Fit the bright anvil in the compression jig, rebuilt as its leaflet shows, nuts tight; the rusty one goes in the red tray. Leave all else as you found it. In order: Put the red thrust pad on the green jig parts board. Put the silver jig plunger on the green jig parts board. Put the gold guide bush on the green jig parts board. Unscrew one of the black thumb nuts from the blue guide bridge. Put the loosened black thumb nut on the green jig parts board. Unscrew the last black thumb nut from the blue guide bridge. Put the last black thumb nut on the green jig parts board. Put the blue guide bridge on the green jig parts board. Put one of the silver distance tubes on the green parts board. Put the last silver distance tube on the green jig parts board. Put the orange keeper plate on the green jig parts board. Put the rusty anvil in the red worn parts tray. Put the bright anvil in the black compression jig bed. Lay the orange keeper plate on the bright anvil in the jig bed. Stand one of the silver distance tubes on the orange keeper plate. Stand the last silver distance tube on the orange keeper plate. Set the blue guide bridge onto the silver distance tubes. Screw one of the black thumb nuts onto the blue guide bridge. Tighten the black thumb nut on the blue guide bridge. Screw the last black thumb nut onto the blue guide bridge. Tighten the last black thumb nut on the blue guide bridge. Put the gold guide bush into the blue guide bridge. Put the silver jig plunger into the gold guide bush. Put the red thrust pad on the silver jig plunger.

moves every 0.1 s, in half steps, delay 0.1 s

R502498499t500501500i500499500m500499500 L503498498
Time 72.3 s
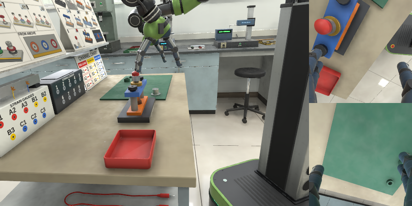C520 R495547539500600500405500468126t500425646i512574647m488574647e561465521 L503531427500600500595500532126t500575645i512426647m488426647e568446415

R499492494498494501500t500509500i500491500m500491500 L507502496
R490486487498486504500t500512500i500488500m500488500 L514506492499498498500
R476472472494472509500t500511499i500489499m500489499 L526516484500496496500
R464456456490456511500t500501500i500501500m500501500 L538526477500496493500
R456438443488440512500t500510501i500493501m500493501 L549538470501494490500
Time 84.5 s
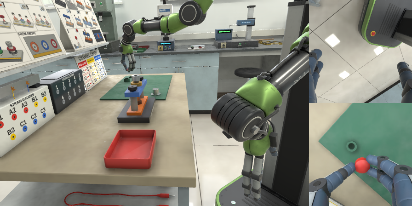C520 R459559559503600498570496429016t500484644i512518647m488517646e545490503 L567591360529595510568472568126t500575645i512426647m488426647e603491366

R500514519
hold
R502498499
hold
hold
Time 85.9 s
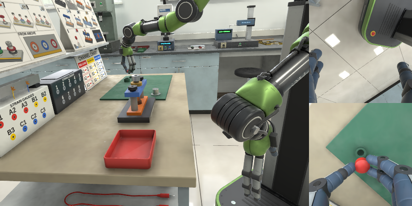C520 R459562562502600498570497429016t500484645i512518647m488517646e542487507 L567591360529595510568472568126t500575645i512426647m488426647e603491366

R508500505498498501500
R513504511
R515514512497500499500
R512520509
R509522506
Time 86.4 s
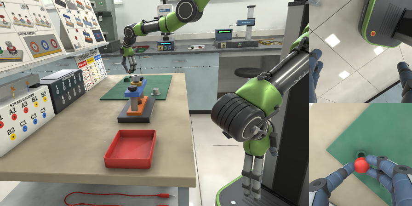C520 R460564564502600497571496429016t500483645i512517647m488516646e543486508 L567591360529595510568472568126t500575645i512426647m488426647e603491366

R507522503
R503518501
R502512499
R502506499
hold
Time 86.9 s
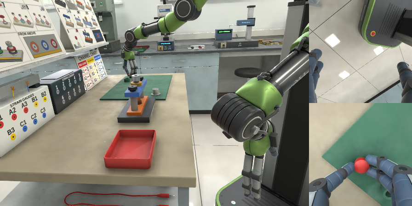C520 R461569565503600497570496429016t500483645i512517647m488516646e541485509 L567591360529595510568472568126t500575645i512426647m488426647e603491366

hold
hold
hold
R503498498t500506498i500494498m500496499
R504496500t500499500i500499500m500499500
R504494500t500498500i500501500m500501500
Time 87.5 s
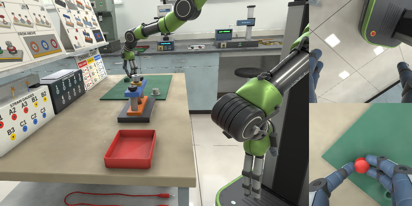C520 R461569565502600497570496429017t500483645i512517647m488516646e541484509 L567591360529595510568472568126t500575645i512426647m488426647e603491366

R503490501t500497500i500503500m500503500
R502480499t500497500i500504500m500504500
R502466496t500493500i500508500m500508500
R506450480t500489500i500511500m500511500
R509438457m500510500
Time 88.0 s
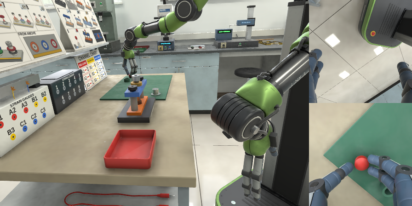C520 R461566565502600497570496429027t500478645i512522647m488521647e542486509 L567591360529595510568472568126t500575645i512426647m488426647e603491366

R514442423t500494500
R519452397
R525460379
R524462375
R523464373
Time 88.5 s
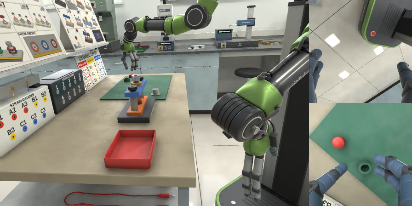C520 R463555548502600497570497429045t500468645i512531647m488531647e552495497 L567591360529595510568472568126t500575645i512426647m488426647e603491366

R521464374
R521464374
R521464374
R523464373
R524464375
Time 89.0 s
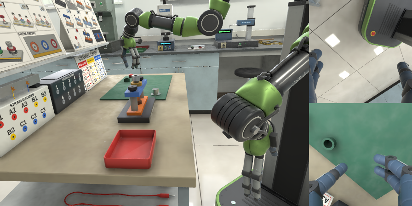C520 R468547519502600497570497429046t500468645i512531647m488531647e562501485 L567591360529595510568472568126t500575645i512426647m488426647e603491366

R524464375497502499500
R523464376
R521462374
R521464374
R521466374
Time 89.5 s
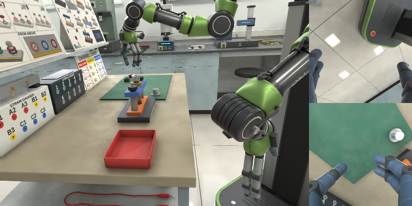C520 R473539491502600497570496428046t500468645i512531647m488531647e568503477 L567591360529595510568472568126t500575645i512426647m488426647e603491366

R523468373500500500500
R523474373
R522480372503502501500
R522488372
R524494370501500502500
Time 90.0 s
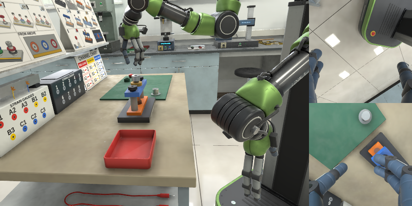C520 R477532462501600498569497428046t500468645i512531647m488531647e568503471 L567591360529595510568472568126t500575645i512426647m488426647e603491366

R524498378501500502500
R522502390501500502500
R515508421501500502500
R510516452
R505512478500500500500
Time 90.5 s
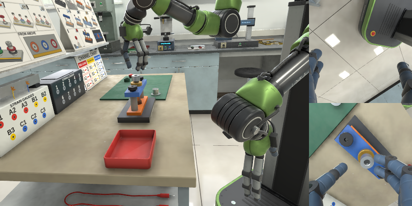C520 R482533437500600500569500428046t500468645i512531647m488531647e567502463 L567591360529595510568472568126t500575645i512426647m488426647e603491366

hold
hold
hold
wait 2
R501498502
hold
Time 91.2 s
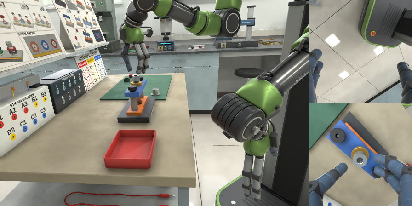C520 R482534434500600500569500428046t500468645i512531647m488531647e566502462 L567591360529595510568472568126t500575645i512426647m488426647e603491366

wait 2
R501508502
R501516502
R502524503
R501526502
R501524502
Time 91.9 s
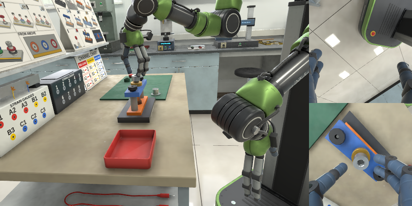C520 R482537434500600500569500428046t500468645i512531647m488531647e567502463 L567591360529595510568472568126t500575645i512426647m488426647e603491366

R501518502
R501510502
hold
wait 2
R503500501t500508500i500491500m500492500
R504504500t500512500i500487500m500488500
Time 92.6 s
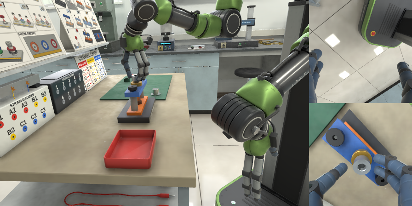C520 R481541434500600500569500428046t500468645i512531647m488531647e567502463 L567591360529595510568472568126t500575645i512426647m488426647e603491366

Rt500512500i500487500m500488500
Rt500502500i500498500m500499500
Rt500505498i500495498m500496498
Rt500511496i500491497m500492497
R500494500497500499500t500516494i500487495m500487496
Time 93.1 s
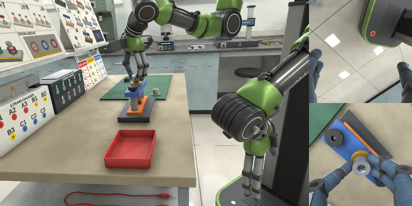C520 R482541434500600500569500428025t500478645i512520647m488521646e568502463 L567591360529595510568472568126t500575645i512426647m488426647e603491366

R500488500495500496500m500489497
R501472502t500512496i500489497m500491498
R503456501t500513495i500488496m500490497
R503440501t500514495
R503430501
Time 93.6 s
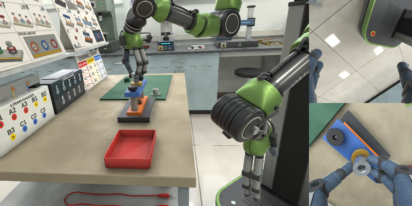C520 R481538434502600498569497428021t500481645i512519647m488519646e567502463 L567591360529595510568472568126t500575645i512426647m488426647e604491366

R502424499
R502420499
R502418503
R499418510
R494438532
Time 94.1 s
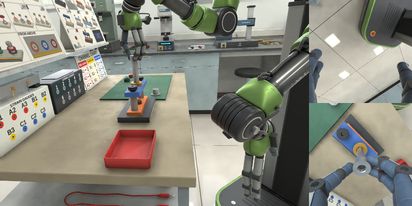C520 R481522434502600498569497428021t500481644i512519647m488519646e562500461 L567591360529595510568472568126t500575645i512426647m488426647e604491366

R488464557
R482496586
R476516606
R472526616i500487495m500489496
R472526618
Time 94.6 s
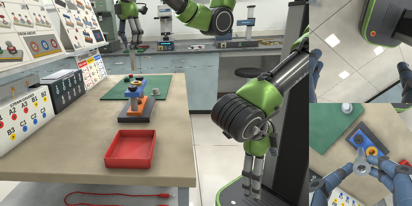C520 R478516448502600498569497428021t500481644i512519647m488519646e560500464 L567591360529595510568472568126t500575645i512426647m488426647e604491366

R473526620
R472526618
R472526618
R472526618
R473526620501498502500
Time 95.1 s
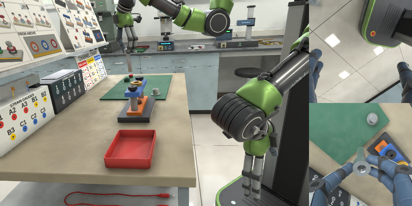C520 R471522475502600497569496428020t500481644i512519646m488519646e560501473 L567591360529595510568472568126t500575645i512426647m488426647e604491366

R473526620
R472526618
R472526618
R472526618
R472526618
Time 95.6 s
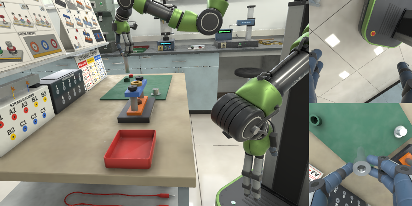C520 R464529502502600497570496428020t500481644i512519646m488519646e557499481 L567591360529595510568472568126t500575645i512426647m488426647e604491366

R472526618
R473524617
R474524610
R478524598
R485524570
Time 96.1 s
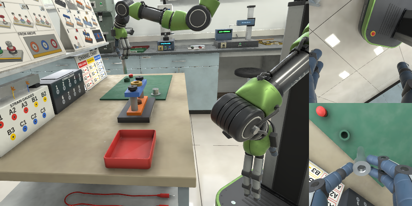C520 R457536529502600497570496428020t500481644i512519646m488519646e549495491 L567591360529595510568472568126t500575645i512426647m488426647e603491366

R492520540
R498512515
hold
hold
hold
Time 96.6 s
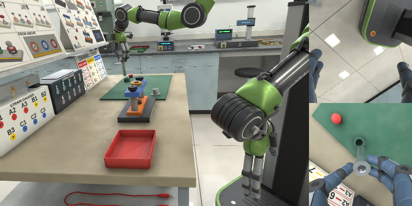C520 R454541539502600497570497428020t500481644i512519646m488518646e546492495 L567591360529595510568472568126t500575645i512426647m488426647e603491366

hold
hold
hold
R503494498
hold
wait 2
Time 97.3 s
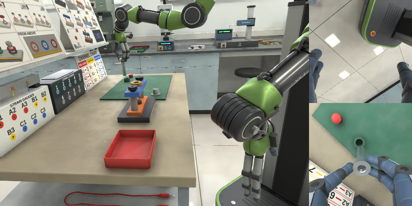C520 R454541539502600498570497428020t500481644i512519646m488518646e546493495 L567591360529595510568472568126t500575645i512426647m488426647e603491366

R509498506499498503500
R517500513499498506500
R522508517497500507500
R522516517498500508500
R515520512
R509524506
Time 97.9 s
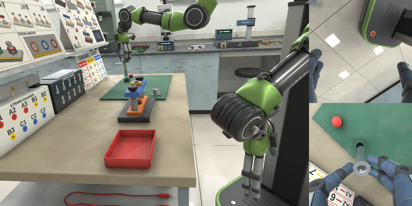C520 R457543541498600496570499429020t500481644i512519646m488518646e549494495 L567591360529595510568472568126t500575645i512426647m488426647e603491366

R503524501
R502526499
R502522499
R503516498
R504508500
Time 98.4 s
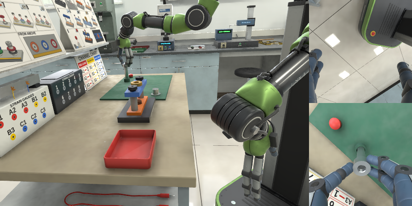C520 R458550542497600496570499429020t500481644i512519646m488518646e551495495 L567591360529595510568472568126t500575645i512426647m488426647e603491366

hold
hold
R502498499
hold
Rt500510497i500491497m500491497
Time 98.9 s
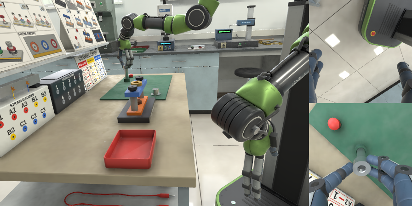C520 R458551542497600497570500429020t500481644i512519646m488518646e551495495 L567591360529595510568472568126t500575645i512426647m488426647e603491366

Rt500503499i500497499m500497499
R504496500t500499500i500501500m500501500
R503494501t500498500i500502500m500502500
R503490501t500497500i500503500m500503500
R502480499t500496500i500504500m500504500
R502466496t500488500i500513500m500512500
R506450487t500486501i500515500m500515501
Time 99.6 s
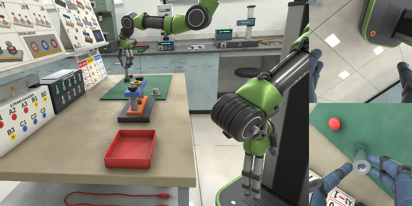C520 R458549542497600497570500429028t500477645i512522647m488522646e551495495 L567591360529595510568472568126t500575645i512426647m488426647e603491366

R510440470t500488501
R518450437i500506500
R524470405t500497500m500503500
R529486383501500497500
R530494373501498497500
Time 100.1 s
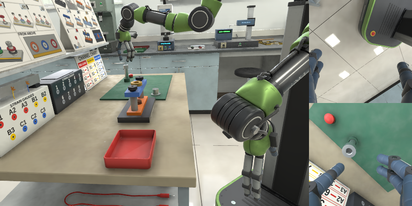C520 R460540532497600497570500429057t500462646i512537647m488536647e554497491 L567591360529595510568472568126t500575645i512426647m488426647e603491366

R531496371
R531496371
R532496372
R531496371502498499500
R531496371
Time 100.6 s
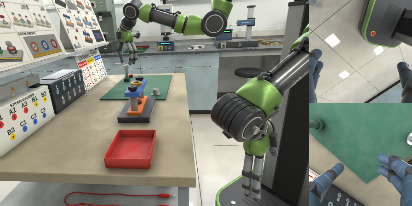C520 R466539504498600498571500429058t500462646i512537647m488537647e564502481 L567591360529595510568472568126t500575645i512426647m488426647e603491366

R533494370
R533494370
R531496371499498498500
R531496371501498497500
R531496371
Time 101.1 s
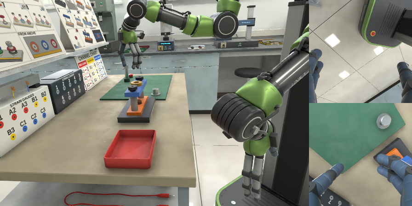C520 R473538474498600499572501430058t500462646i512537647m488537647e570504474 L567591360529595510568472568126t500575645i512426647m488426647e603491366

R531496371
R529496372499498498500
R528496377
R526498390
R521508419
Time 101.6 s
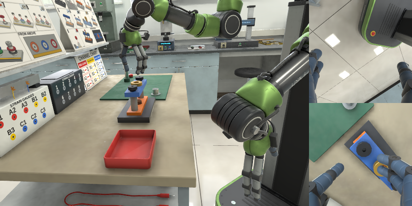C520 R479537445499600500572500431058t500462646i512537647m488537647e569503467 L567591360529595510568472568126t500575645i512426647m488426647e603491366

R515514448
R507512477
R505504492500500500500
hold
hold
